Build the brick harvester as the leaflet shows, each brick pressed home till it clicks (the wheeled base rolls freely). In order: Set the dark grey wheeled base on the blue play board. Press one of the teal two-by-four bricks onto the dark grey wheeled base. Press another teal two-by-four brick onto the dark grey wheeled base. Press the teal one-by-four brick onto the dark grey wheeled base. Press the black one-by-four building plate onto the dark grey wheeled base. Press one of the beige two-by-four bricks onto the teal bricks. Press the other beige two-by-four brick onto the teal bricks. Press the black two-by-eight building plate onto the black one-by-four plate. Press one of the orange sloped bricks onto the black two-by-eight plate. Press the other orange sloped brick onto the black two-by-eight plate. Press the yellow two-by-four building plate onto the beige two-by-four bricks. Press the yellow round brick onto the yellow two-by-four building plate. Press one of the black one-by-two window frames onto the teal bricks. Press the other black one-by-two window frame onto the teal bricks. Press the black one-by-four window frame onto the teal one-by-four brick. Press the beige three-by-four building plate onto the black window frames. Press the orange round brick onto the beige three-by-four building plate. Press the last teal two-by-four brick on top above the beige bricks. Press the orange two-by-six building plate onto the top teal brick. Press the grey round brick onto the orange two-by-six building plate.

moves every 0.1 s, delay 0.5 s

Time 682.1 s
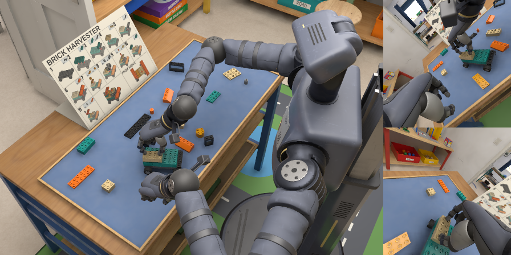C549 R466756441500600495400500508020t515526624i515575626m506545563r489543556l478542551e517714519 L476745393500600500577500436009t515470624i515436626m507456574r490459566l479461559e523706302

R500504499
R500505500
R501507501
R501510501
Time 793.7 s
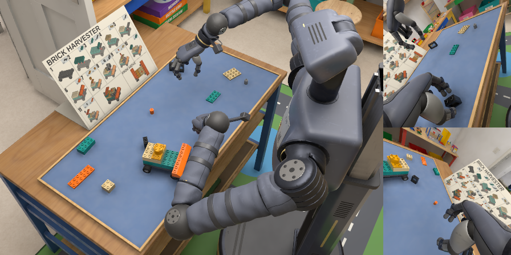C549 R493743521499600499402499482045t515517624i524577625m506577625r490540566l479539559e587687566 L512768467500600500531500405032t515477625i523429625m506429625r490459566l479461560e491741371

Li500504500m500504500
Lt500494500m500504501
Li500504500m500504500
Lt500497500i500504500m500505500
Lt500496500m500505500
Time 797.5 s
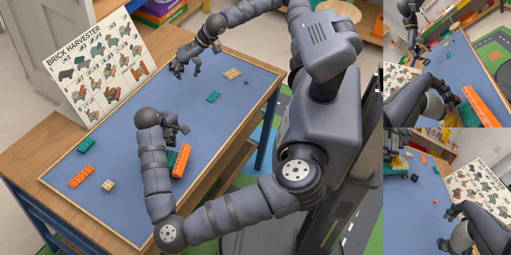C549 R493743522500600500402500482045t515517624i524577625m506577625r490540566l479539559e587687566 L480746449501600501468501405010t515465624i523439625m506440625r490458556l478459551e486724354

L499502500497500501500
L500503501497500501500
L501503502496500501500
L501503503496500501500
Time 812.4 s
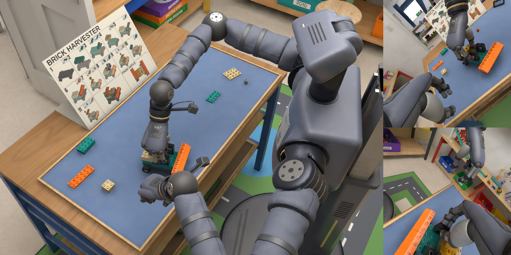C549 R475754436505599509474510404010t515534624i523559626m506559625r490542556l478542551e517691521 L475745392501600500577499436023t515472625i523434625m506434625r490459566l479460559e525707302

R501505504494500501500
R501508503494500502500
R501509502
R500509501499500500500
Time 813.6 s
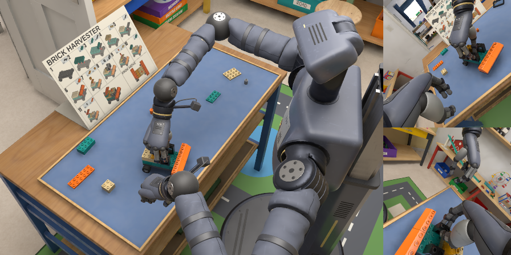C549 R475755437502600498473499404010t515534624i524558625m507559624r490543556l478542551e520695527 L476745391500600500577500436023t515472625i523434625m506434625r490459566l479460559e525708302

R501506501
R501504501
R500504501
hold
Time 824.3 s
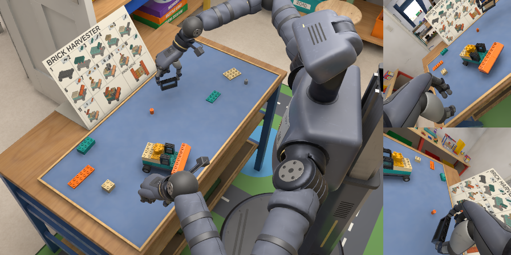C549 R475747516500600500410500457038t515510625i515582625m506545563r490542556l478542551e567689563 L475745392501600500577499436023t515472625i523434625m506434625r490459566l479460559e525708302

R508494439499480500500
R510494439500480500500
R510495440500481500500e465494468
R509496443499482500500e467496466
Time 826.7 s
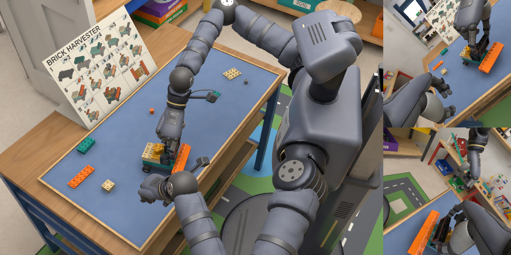C549 R484746440495600505473503404038t515510625i515582625m506545563r490542556l478542551e525683532 L475745392501600500577499436023t515472625i523434625m506434625r490459566l479460559e525708302

hold
R499503500
R498503501
R498504501500500499500
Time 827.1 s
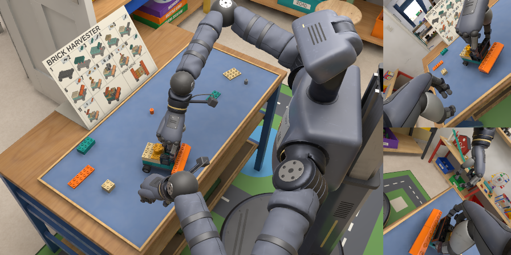C549 R484750440494600507472505404038t515510625i515582625m506545563r490542556l478542551e524684531 L475745392501600500577499436023t515472625i523434625m506434625r490459566l479460559e525708302

R497504501
R497504501499499498500
R498503501499498497500
R498504502498498497500
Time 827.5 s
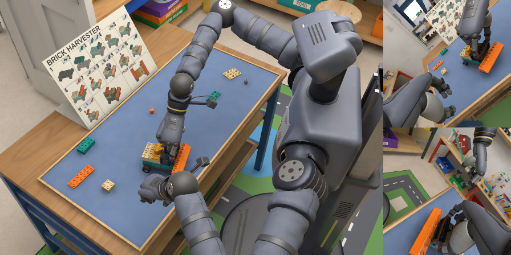C549 R484751440494600507472505404038t515510625i515582625m506545563r490542556l478542551e524685531 L475745392501600500577500436023t515472625i523434625m506434625r490459566l479460559e525708302

R499505502496499498500
R499505502496500499500
R499505502497500499500
R500504500498500500500
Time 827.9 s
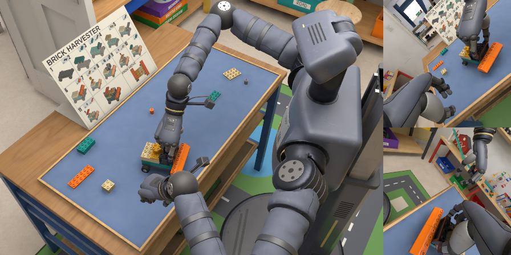C549 R483752441496600506473505404038t515510625i515582625m506545563r490542556l478542551e524687531 L475745392501600500577500436023t515472625i523434625m506434625r490459566l479460559e525708302

R500502499
R500502498e499495498
hold
R500502500
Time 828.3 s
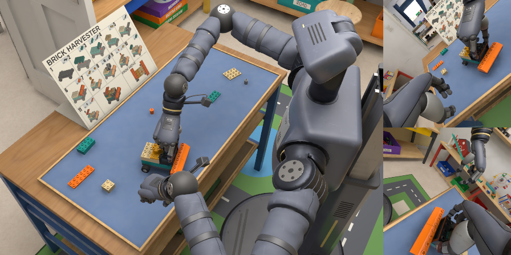C549 R482754441500600502475501403038t515510625i515582625m506545563r490542556l478542551e524691533 L475745392501600500577499436023t515472625i523434625m506434625r490459566l479460559e525708302

R500503501
R500504501
hold
hold
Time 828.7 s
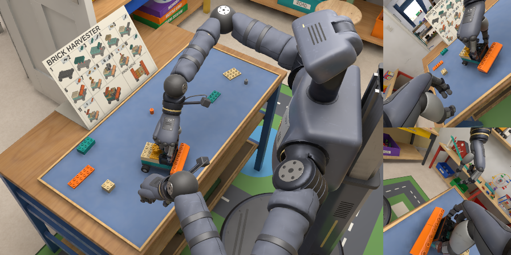C549 R482755441500600500475500403038t515510625i515582625m506545563r490542556l478542551e524692533 L475745392501600500577500436023t515472625i523434625m506434625r490459566l479460559e525708302

R500504501
hold
hold
hold
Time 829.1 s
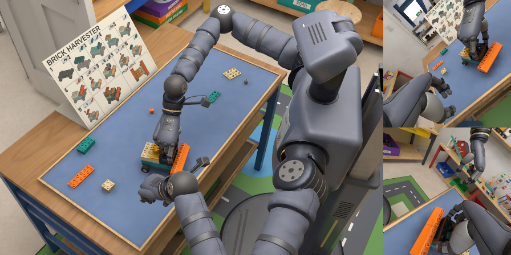C549 R482755441499600500475500403038t515510625i515582625m506545563r490542556l478542551e524692533 L475745391501600500577500436023t515472625i523434625m506434625r490459566l479460559e525708302

R501503501
R501501501
R500500501
R500499501
R500498500
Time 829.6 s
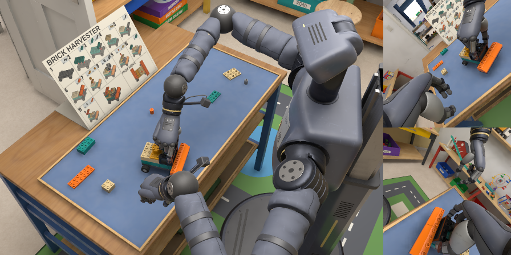C549 R482755441499600500475500403038t515510625i515582625m506545563r490542556l478542551e524692533 L475745391501600500577500436023t515472625i523434625m506434625r490459566l479460559e525708302

R500497500
hold
hold
hold
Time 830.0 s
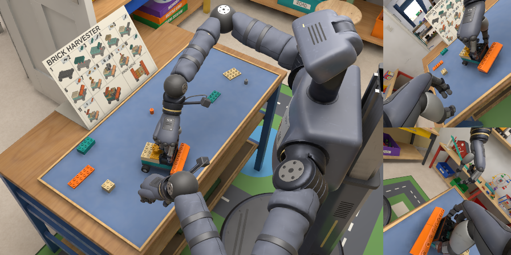C549 R482755441500600500475500403038t515510625i515582625m506545563r490542556l478542551e524692533 L475745392501600500577499436023t515472625i523434625m506434625r490459566l479460559e525708302

R504501498502500503500
R506500497504500507500
R504495497504501505500
R501492498503502502500
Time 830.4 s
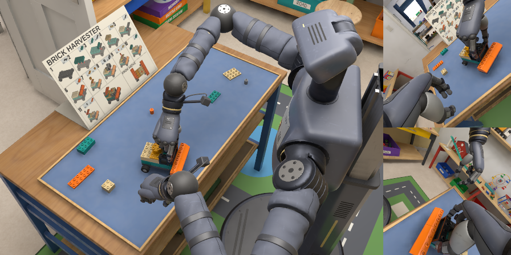C549 R482754441500600500475500403038t515510625i515582625m506545563r490542556l478542551e524691533 L475745392501600500577500436023t515472625i523434625m506434625r490459566l479460559e525708302

R499495500502502500500
R499500501
R498503501
R498504501
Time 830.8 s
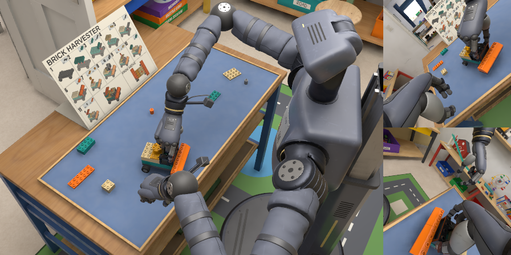C549 R483754441496600502475501403038t515510625i515582625m506545563r490542556l478542551e524688533 L475745392501600500577499436023t515472625i523434625m506434625r490459566l479460559e525708302

R498504501
R498504501500500499500
R497504501499499498500
R497504501498497497500
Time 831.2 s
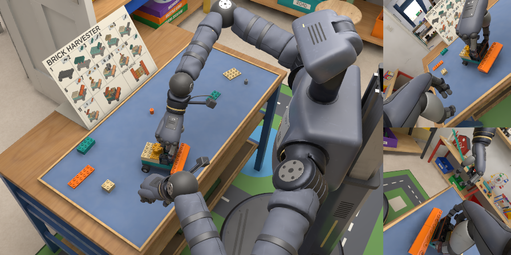C549 R483751441493600506472504404038t515510625i515582625m506545563r490542556l478542551e524685531 L475745392501600500577499436023t515472625i523434625m506434625r490459566l479460559e525708302

R498504502498498497500
R499505502497500498500
R499505502496500499500
R500505502496500499500
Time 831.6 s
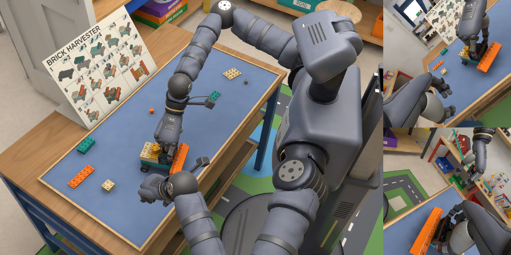C549 R482752441494600506472504404038t515510625i515582625m506545563r490542556l478542551e524686531 L475745392501600500577499436023t515472625i523434625m506434625r490459566l479460559e525708302

R500504500
hold
R500502498
hold
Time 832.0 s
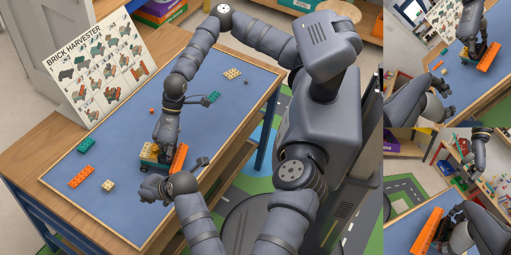C549 R481754442498600502475502403038t515510625i515582625m506545563r490542556l478542551e524690532 L475745392501600500577499436023t515472625i523434625m506434625r490459566l479460559e525708302

R500503499
R500503500
R500504500
Re501497501
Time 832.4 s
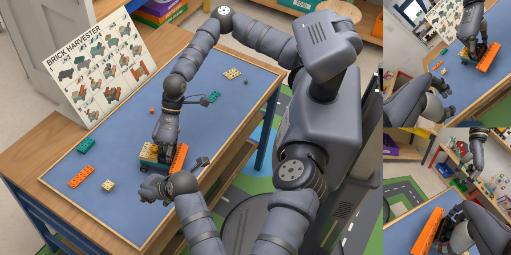C549 R481755442499600499475499403039t515510625i515582625m506545563r490542556l478542551e524693533 L475745392501600500577499436023t515472625i523434625m506434625r490459566l479460559e525708302

R500504500
hold
hold
R501507500
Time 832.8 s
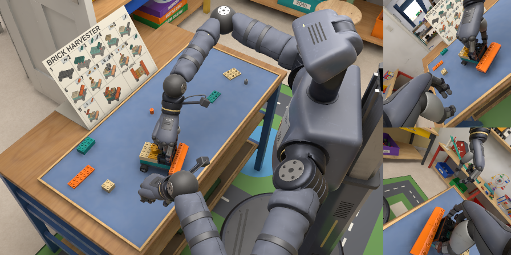C549 R481755442499600499475499403039t515510625i515582625m506545563r490542556l478542551e524693533 L475745392501600500577500436023t515472625i523434625m506434625r490459566l479460559e525708302

R501510500
R500511500
R500512500
R501514500
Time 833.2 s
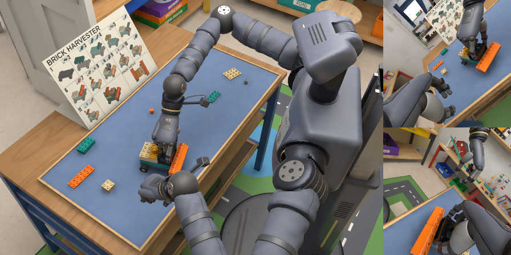C549 R481755442499600499475499403039t515510625i515582625m506545563r490542556l478542551e524692533 L475745392500600500577500436023t515472625i523434625m506434625r490459566l479460559e525708302

R501516500
hold
hold
R501508501
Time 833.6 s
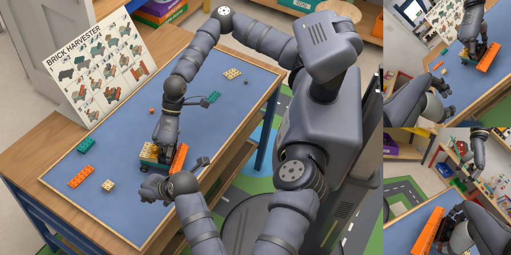C549 R481756442498600499475499403039t515510624i515582625m506545563r490542556l478542551e524693533 L476745392500600500577500436023t515472625i523434625m506434625r490459566l479460559e525708302

R501505501
R500503500
R500502500
R500501500
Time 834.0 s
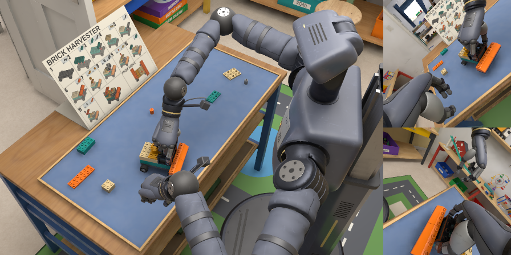C549 R481758441498600499475498403039t515509624i515581625m506545563r490542556l478542551e524694533 L476745392500600500577500436023t515472625i523434625m506434625r490459566l479460559e525708302

hold
hold
hold
Rt501514499i501487499
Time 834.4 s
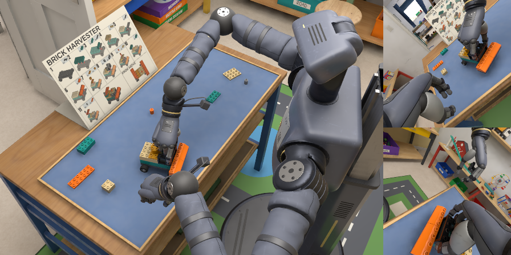C549 R481758441499600499475499403039t515509624i515581625m506545563r490542556l478542551e524694533 L475745391501600500577500436023t515472625i523434625m506434625r490459566l479460559e525708302

R500501500t500499500i500499500
R501500500t500498500i500501500
Rt500498500i500502500
R500499501t500497500i500503500
Rt500493500i500509500m500499503r500499502l500499501
R500498500t500495500i500509500m500499506r500497503l501498505
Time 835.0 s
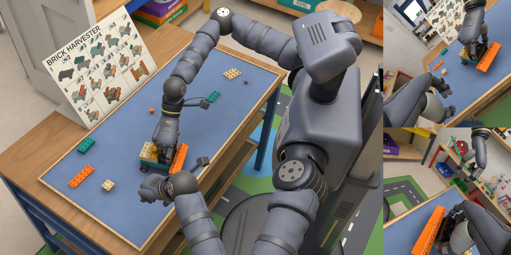C549 R481758441499600499475499403040t515509624i515582625m506545563r490542556l478542551e524694533 L475745392501600500577500436023t515472625i523434625m506434625r490459566l479460559e525708302

R500496500i500506500m500500507r500499506l500498503
R500489500m500500506l501498505
R500483500m500500505r500499503l500499504e502488501
R500482500m500500504r500500502l501499504e501486499
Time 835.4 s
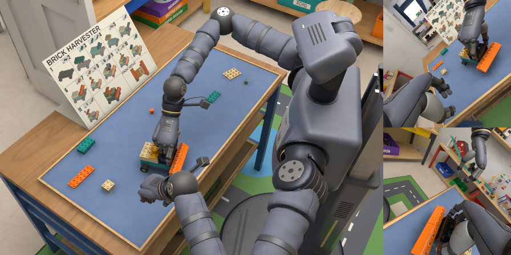C549 R481757442499600499475499403045t515505625i514585625m506545563r490542556l478542551e524694533 L475745392501600500577499436023t515472625i523434625m506434625r490459566l479460559e525708302

R500483500m500500503r500500502l500500502
R500491500r500500502l500500502
R500498500r500500502l500500501
Rr500500502
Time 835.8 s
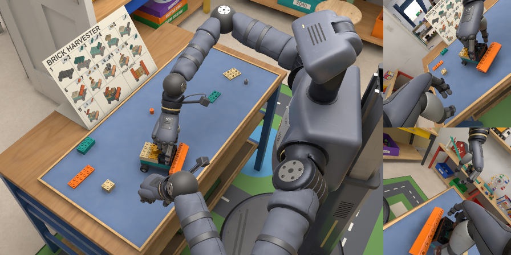C549 R481753442499600499475499403052t515501625i514593625m506544571r490540562l479539556e525692533 L475745392501600500577499436023t515472625i523434625m506434625r490459566l479460559e525708302

hold
R501501502t500503500i500496500
R506502511500498500500t500511500i500488500
R511503522500495500500t500511500i500488500
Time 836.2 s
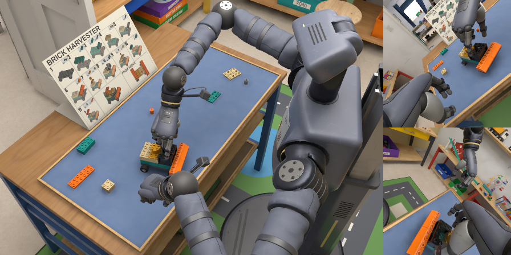C549 R481747442499600499475499403052t515501625i514593625m506544574r490540564l478539559e525688533 L475745392501600500577499436023t515472625i523434625m506434625r490459566l479460559e525708302

R518504537500492500500t500511500i500488500
R524505549500489500500t500510500i500488500e535509536
R528505555500487499500t500509500i500489500e540510536
R530505557500487499500t500509500i500494500e544509533
R529506558501487499500t500499500e545508529 Le500499499
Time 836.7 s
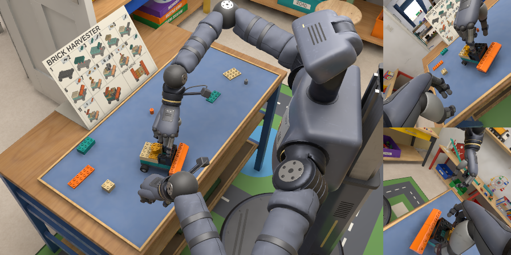C549 R483748445499600499477499403042t515507625i514585625m506544574r490540566l478539560e526689535 L475745391501600500577500436023t515472625i523434625m506434625r490459566l479460559e525708302

R529506558501487499500t501505499i501491499m500500499r500500499l500500499e544508524
R529505558500487500500t500503500i500498500m500500501r500501500l501500500e546505521
R529506559500486499500t501508499i501493499m500500499r500500499e544505517
R529506559501486499500t501516496i502487496m500500497r500500497l500501498e541502512
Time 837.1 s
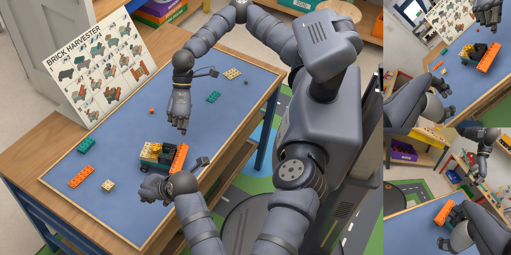C549 R492749463499600499491499400025t515518625i515573625m506544574r490540566l478539560e540694549 L475745392501600500577499436023t515472625i523434625m506434625r490459566l479460559e525707302

R529506558501487499500t499500500i500502500m500500501r500500501l500500501e540501510
R529505558501487499500t499496501m500500502r500500501l500500501e536501507
R529505559501487499500m500500502e533501504
R528506559501487499500e529501503
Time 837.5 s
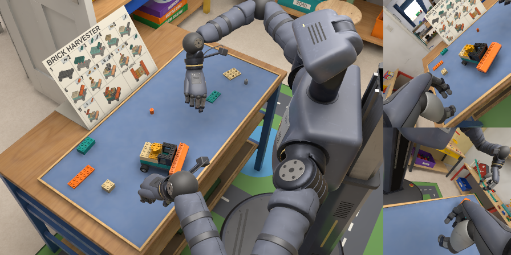C549 R506751492498600499513499401016t515524624i515567625m506543574r490540566l479539559e561697561 L475745392501600500577499436023t515472625i523434625m506434625r490459566l479460559e525707302

R528506559501487499500e526500501
R528506559501486499500
R528506559501487499500
R526509555501488499500
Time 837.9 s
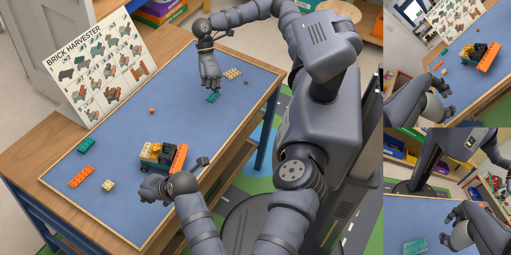C549 R519753518499600499533499405013t515527624i516567625m506543574r490540566l479539560e579699566 L475745392501600500577500436023t515472625i523434625m506434625r490459566l479460559e525707302

R523513548501489500500
R514517529501493500500
R505520510
R500514502
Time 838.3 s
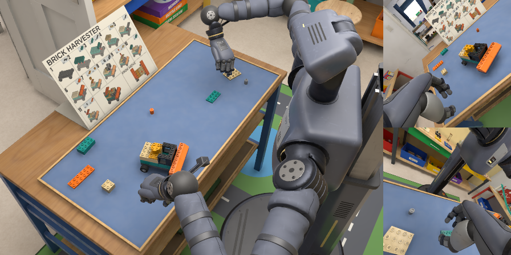C549 R532755544499600499551499414016t515525624i515568625m506543574r490540566l479539560e592699567 L475745392501600500577500436023t515472625i523434625m506434625r490459566l479460559e525707302

hold
hold
R499501500
R499503500
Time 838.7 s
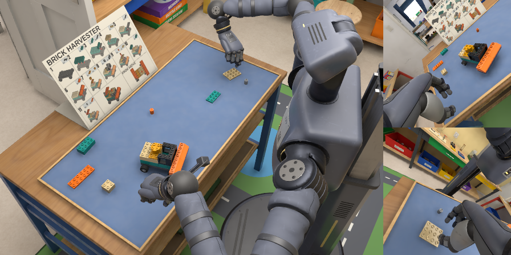C549 R540761561499600499561500421016t515525624i515568625m506543574r490540566l479539560e597700566 L475745392501600500577500436023t515472625i523434625m506434625r490459566l479460559e525707302

R499508502
R500514504501500499500
R500517503
R500518501
R500516501
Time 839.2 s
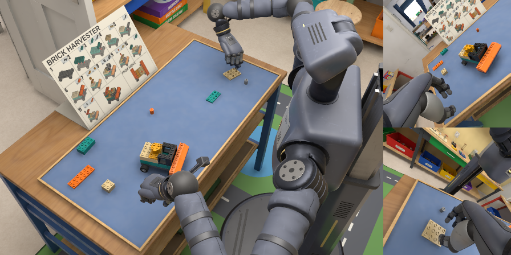C549 R540763561500600500561500421016t515525624i515568625m506543574r490540566l479539560e596701566 L475745392501600500577500436023t515472625i523434625m506434625r490459566l479460559e525707302

R501513500
R500507500
R500503500
hold
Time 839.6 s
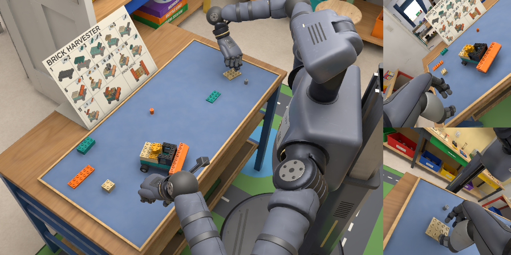C549 R540768562501600501561500421016t515525624i515568625m506543574r490540566l479539560e594701566 L475745392501600500577500436023t515472625i523434625m506434625r490459566l479460559e525707302

hold
Rt501505500i500497500
Rt501506500
Ri500496500
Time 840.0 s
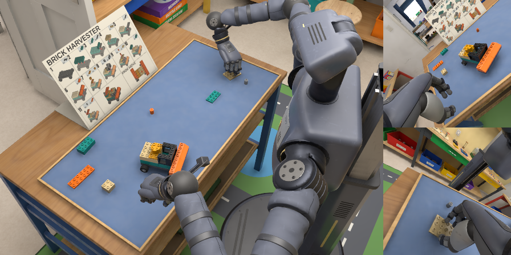C549 R540773562501600501561500421016t515525624i515568625m506543574r490540566l479539560e593702566 L475745392501600500577500436023t515472625i523434625m506434625r490459566l479460559e525707302

Rt500505500i500496500
Rt500505500i499500500
Rt500506500
Rt501504499i501496499
Rt501508497i501491498m500500498r500500498l500500498
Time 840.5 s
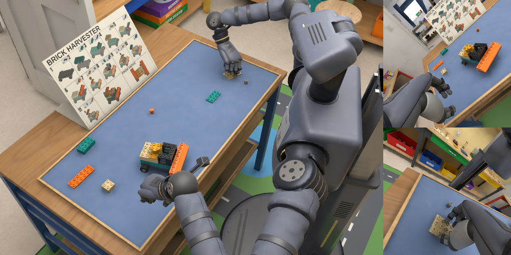C549 R540773562501600501561500421012t515529625i515568625m506543574r490540566l479539560e593702566 L475745391501600500577500436023t515472625i523434625m506434625r490459566l479460559e525707302

Rt502511496i502487497m500500497r500500497
Rt501510497m500500497l501500497
Rm500500497r500500497
Rm500500497r500500497l501501497
Rm500500497r500500497
R500501500
R500492500m500500497r500500497l500500498
R499480499500501500500t500508498i501491498m500500497l500500498
